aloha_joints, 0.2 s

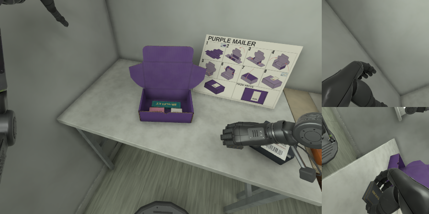R joints 73 84 -83 128 93 -42 -57, 370 -259 69, 37 -7 -93, 5 100 -5, 50, tips 15 15 124, 21 81 125, 4 80 126, -12 74 121, -27 76 109. L joints 72 41 -15 97 42 -76 14, 619 330 432, 64 -6 -77, -76 7 -64, 84, tips 15 3 125, 21 -96 125, 4 -96 125, -13 -96 122, -27 -95 107. Torso joints 257. Base. Head 3 44. Camera 108 4 544, 67 4 -74, 5 -100 0
[1.258, 0.718, -0.266, 1.693, 0.733, -1.318, 0.248, 0.88, 0.015, 0.003, 0.125, 0.021, -0.096, 0.125, 0.004, -0.096, 0.125, -0.013, -0.096, 0.122, -0.027, -0.095, 0.107, 1.275, 1.463, -1.456, 2.235, 1.618, -0.738, -0.995, 0.52, 0.015, 0.015, 0.124, 0.021, 0.081, 0.125, 0.004, 0.080, 0.126, -0.012, 0.074, 0.121, -0.027, 0.076, 0.109, 0.257, 0.000, 0.000, 0.000, 0.052, 0.768]

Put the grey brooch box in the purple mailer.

[1.254, 0.719, -0.266, 1.693, 0.733, -1.316, 0.248, 0.88, 0.015, 0.004, 0.124, 0.021, -0.096, 0.125, 0.004, -0.096, 0.125, -0.013, -0.097, 0.122, -0.027, -0.097, 0.106, 1.441, 1.349, -1.502, 2.238, 1.554, -0.814, -0.776, 0.36, 0.016, 0.032, 0.121, 0.021, 0.073, 0.125, 0.004, 0.072, 0.124, -0.012, 0.073, 0.121, -0.027, 0.076, 0.109, 0.258, 0.000, 0.000, 0.000, 0.053, 0.768]
